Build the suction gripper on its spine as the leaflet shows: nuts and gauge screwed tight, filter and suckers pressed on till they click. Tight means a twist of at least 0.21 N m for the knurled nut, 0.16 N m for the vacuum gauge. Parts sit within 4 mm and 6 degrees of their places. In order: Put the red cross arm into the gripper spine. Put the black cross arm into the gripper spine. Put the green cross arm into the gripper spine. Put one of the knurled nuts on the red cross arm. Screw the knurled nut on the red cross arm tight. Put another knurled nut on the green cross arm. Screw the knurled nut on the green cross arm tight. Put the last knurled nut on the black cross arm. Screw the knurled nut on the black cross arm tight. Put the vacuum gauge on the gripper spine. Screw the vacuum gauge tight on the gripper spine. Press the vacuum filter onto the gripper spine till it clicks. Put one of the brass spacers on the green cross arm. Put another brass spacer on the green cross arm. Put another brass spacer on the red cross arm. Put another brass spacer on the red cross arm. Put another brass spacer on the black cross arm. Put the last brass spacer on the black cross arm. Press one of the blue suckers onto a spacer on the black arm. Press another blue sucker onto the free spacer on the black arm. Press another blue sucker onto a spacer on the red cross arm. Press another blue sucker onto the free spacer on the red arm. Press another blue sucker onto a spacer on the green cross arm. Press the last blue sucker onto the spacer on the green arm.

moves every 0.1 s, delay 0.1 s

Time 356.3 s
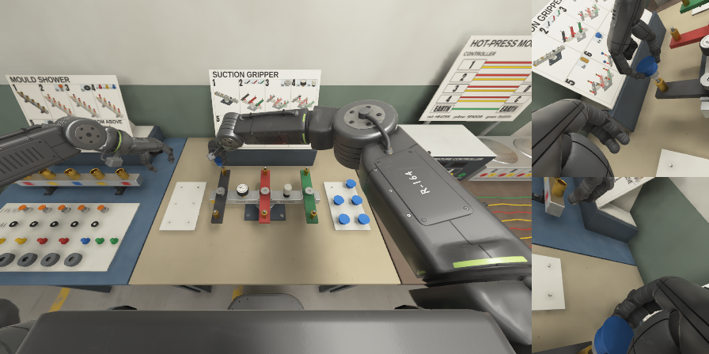C552 R462620361500600500429500571024t512521604i521557605m505557605r492536547l482535543e545555314 L420609348500600500435500424040t513487605i520434606m505434606r492467556l482467550e377552263 E500552

hold
hold
hold
hold
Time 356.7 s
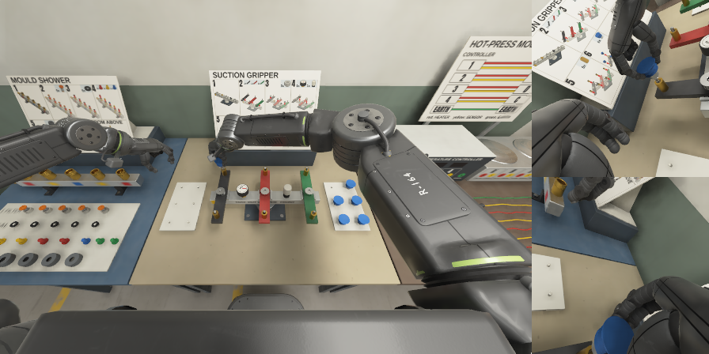C552 R462620361500600500429500571024t512521604i521557605m505557605r492536547l482535543e545556314 L420610348500600500435500424040t513487605i520434606m505434606r492467556l482467550e377552263 E500552

R503499498
R503499498
hold
R502499499t502513497
hold
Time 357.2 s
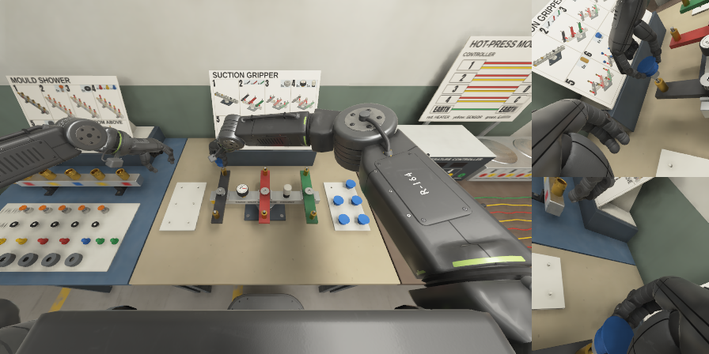C552 R463620361500600500429500571024t512521604i521557605m505557605r492536547l482535543e546556314 L420609348500600500435500424040t513487605i520434606m505434606r492467556l482467550e377552263 E500552

hold
R501500499501500500500
R502502500502500501500
R502503500503500501500e502509500
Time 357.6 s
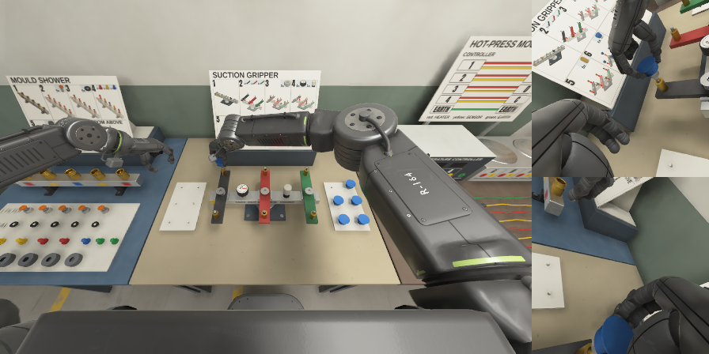C552 R463621361500600501429499571024t513521604i521558605m505557605r492536547l482535543e546556314 L420610348500600500435500424040t513487605i520434606m505434606r492467556l482467550e377552263 E500552

R502504500e502514500
R501505499
R501505499
R501506499
